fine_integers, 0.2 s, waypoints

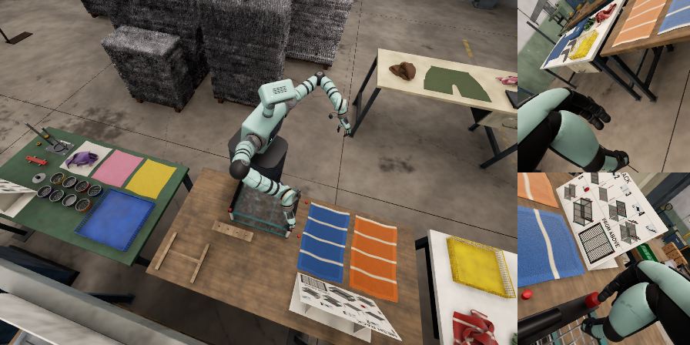R 443 -448 991, 2 -1 -100, 68 -73 2, 16, tips 13 19 105, 13 58 105, 5 37 62. L 472 295 1051, 0 0 -100, -96 28 0, 40, tips 13 -13 105, 18 -66 105, 4 -65 105. Base. Camera 462 -874 2125, -25 47 -85, 86 51 2
44303,-44807,99126,29077,11522,274,1575,1306,1914,10476,1275,5834,10478,507,3664,6233,47180,29540,105052,18847,-25095,46,4005,1266,-1300,10466,1775,-6583,10545,390,-6547,10514,0,0,0

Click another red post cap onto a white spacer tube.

44245,-45082,98709,29255,11511,98,2018,1320,1919,10476,1175,6728,10584,471,3679,6214,47296,29400,105039,18852,-25102,-6,4049,1281,-1247,10484,1773,-6595,10544,388,-6536,10516,-2,-3,-3
